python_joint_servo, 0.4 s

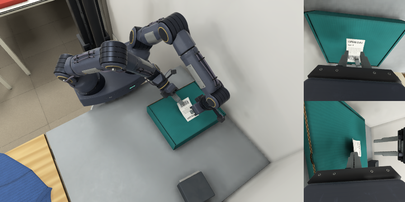R joints -45 68 17 104 53 -57 -122, 422 224 99, 77 33 -54, 57 0 82, 0. L joints -18 50 -34 72 4 79 -7, 513 244 145, -31 0 -95, 1 -100 0, 36. Torso joints 475. Base. Camera 781 -181 985, -43 27 -86, 52 85 0
right.servo_j([-0.785, 1.190, 0.292, 1.810, 0.931, -0.997, -2.126])
right.gripper.move(0.000)
left.servo_j([-0.308, 0.876, -0.600, 1.251, 0.065, 1.385, -0.124])
left.gripper.move(0.036)
torso.move(0.475)
base.move(0.000, 0.000, 0.000)

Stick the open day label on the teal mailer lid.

right.servo_j([-0.759, 1.196, 0.311, 1.802, 0.949, -0.969, -2.149])
left.servo_j([-0.310, 0.889, -0.594, 1.295, 0.069, 1.329, -0.119])
